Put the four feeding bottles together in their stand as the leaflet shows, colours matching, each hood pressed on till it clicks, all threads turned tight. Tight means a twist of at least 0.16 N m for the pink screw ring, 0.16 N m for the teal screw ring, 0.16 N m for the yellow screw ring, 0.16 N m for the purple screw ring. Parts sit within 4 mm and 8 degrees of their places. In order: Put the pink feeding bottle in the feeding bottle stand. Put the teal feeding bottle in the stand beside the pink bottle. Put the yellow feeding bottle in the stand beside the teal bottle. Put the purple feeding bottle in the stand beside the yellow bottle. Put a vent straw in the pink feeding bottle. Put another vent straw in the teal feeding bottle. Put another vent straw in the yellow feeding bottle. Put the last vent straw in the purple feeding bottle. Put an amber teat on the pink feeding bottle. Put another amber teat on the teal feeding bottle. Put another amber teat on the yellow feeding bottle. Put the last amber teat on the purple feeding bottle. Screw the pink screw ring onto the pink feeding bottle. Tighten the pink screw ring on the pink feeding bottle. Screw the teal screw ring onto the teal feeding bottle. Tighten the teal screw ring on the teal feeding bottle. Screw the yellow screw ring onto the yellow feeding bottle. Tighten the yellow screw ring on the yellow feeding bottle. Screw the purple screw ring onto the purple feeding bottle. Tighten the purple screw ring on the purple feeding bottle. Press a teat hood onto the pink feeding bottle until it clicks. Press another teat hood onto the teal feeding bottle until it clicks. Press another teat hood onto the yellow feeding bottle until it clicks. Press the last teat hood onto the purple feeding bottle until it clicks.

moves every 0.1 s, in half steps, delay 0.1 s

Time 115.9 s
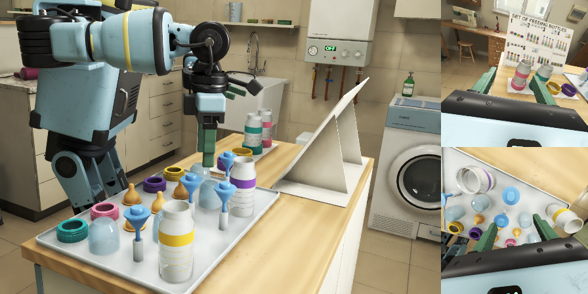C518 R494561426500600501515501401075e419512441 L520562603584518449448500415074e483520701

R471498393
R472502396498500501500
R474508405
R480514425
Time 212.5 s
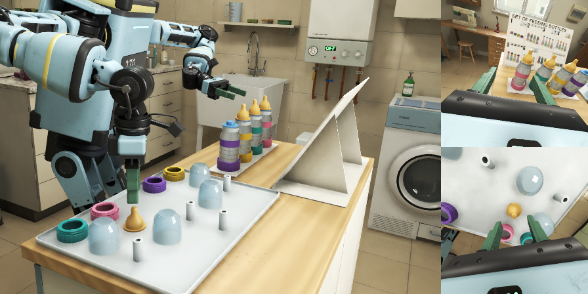C518 R461583431500600500515500401053e388509442 L520562603584518449448500415074e483520701

R500558500
R500564500
R502554501
R500536500
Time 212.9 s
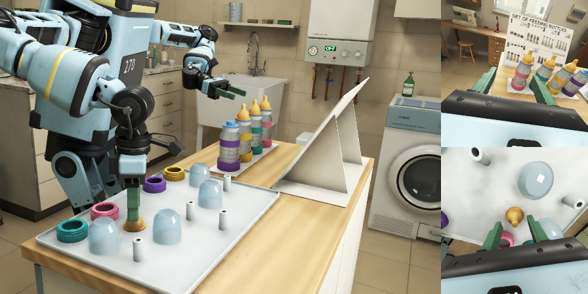C518 R461596432500600500515500401053e392511441 L520562603584518449448500415074e483520701

R500518500
hold
hold
R500500500500500500460
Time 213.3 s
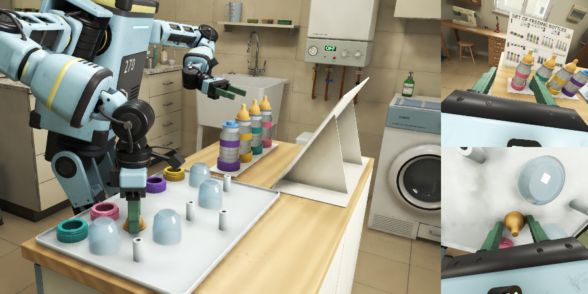C518 R462599432500600500515500401053e393511441 L520562603584518449448500415074e483520701

R500500500500500500460
R500500500500500500460
R500500500500500500465
hold
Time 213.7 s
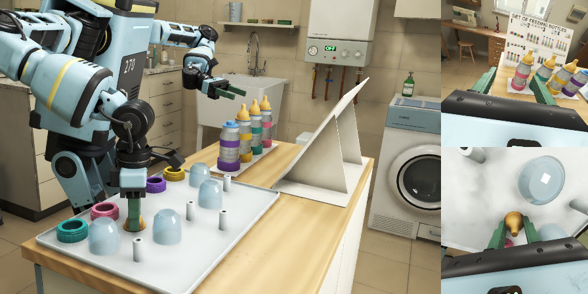C518 R462599432500600500515500401035e393511441 L520562603584518449448500415074e483520701

hold
R501486502
R505472510
R519460535
R534454562
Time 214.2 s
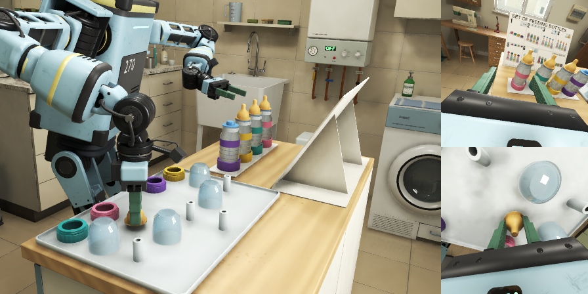C518 R463594435500600500514500401035e392510441 L520562603584518449448500415074e483520701

R545450580
R551452588
R553456590
R550458592
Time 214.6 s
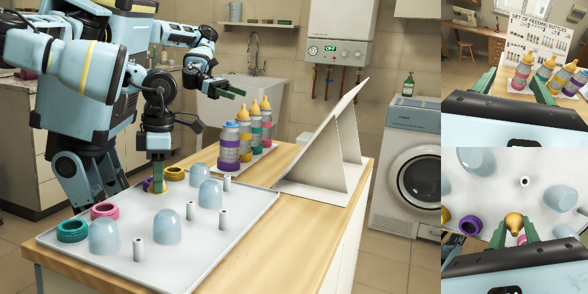C518 R473583453500600499515499401035e399512440 L520562603584518449448500415074e483520701

R550458592
R550460592
R550460592
R550460592e583508510
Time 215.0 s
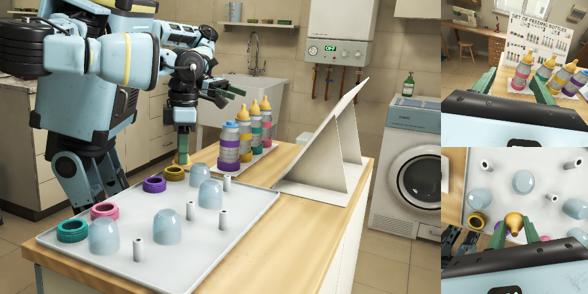C518 R484574473500600499515499401035e414517441 L520562603584518449448500415074e483520701

R552458592
R552458592
R550460592502500499500
R550460592
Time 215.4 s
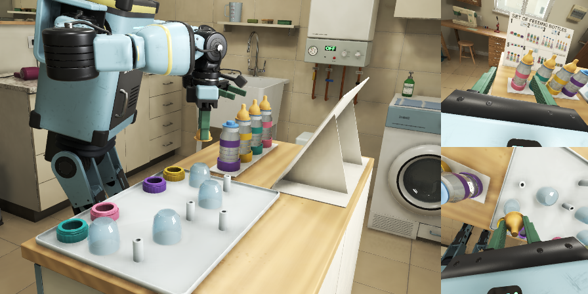C518 R496564495500600500515500401035e434517446 L520562603584518449448500415074e483520701

R550464592
R550468592e593490552
R547478589
R541488579
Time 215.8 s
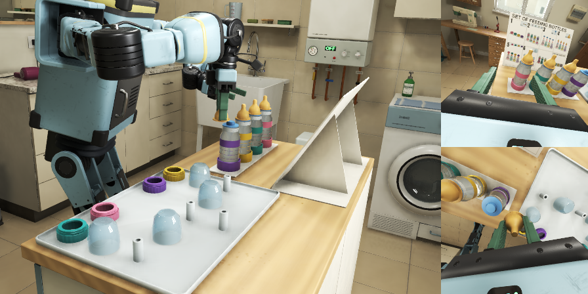C518 R506558512500600500515500401035e454516456 L520562603584518449448500415074e483520701

R528506552
R515516525
R505514510
hold
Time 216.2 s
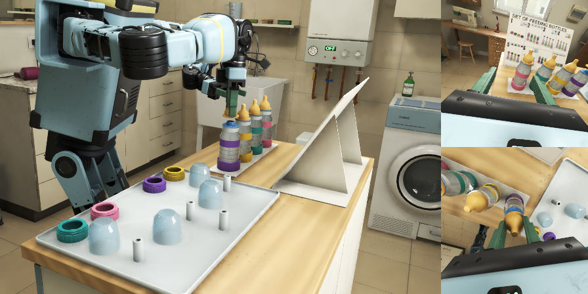C518 R510560520500600500515500401035e461518462 L520562603584518449448500415074e483520701

hold
hold
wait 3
R500512500498500499500
R500524500
